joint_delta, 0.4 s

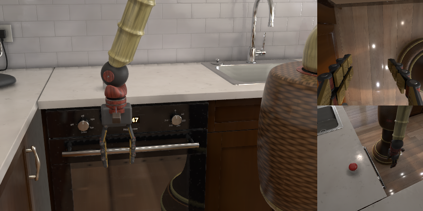R joints -14 48 38 70 0 23 60, 613 149 767, 0 0 -100, -71 -70 0, 70. Torso joints 354. Camera -116 948 1274, 56 -78 -29, -81 -58 0

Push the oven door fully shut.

done
